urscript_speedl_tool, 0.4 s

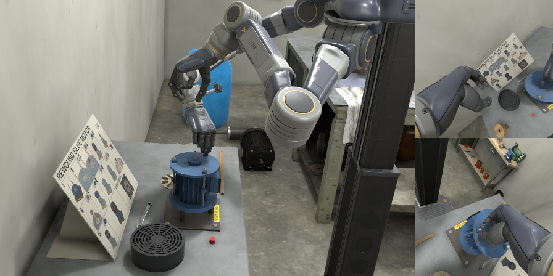R 29 690 1367, -1 100 0, 48 0 -87, 0, tips 13 40 123, 16 57 124, 7 44 71, -10 40 63, -22 40 56. L -20 427 1144, -2 100 -1, 98 2 -19, 26, tips 15 -27 124, 24 -67 125, 7 -67 125, -10 -40 66, -21 -39 59. Base. Camera 898, 2 43 90, 100 -5 0

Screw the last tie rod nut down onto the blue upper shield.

speedl(in_tool([0.001, -0.001, 0.000, 0.00, 0.00, 0.00]), a=5) # right
rq_move(249) # right
set_thumb([-0.026, 0.003, 0.000]) # right
set_index([0.024, -0.004, 0.000]) # right
set_middle([0.000, 0.000, 0.000]) # right
set_ring([0.000, 0.000, 0.000]) # right
set_little([0.000, 0.000, 0.000]) # right
speedl(in_tool([0.001, 0.000, 0.000, 0.00, 0.00, 0.00]), a=5) # left
rq_move(185) # left
set_thumb([0.000, 0.000, 0.000]) # left
set_index([0.000, 0.000, 0.000]) # left
set_middle([0.000, 0.000, 0.000]) # left
set_ring([0.000, 0.000, 0.000]) # left
set_little([0.000, 0.000, 0.000]) # left
set_base([0.000, 0.000, 0.000])
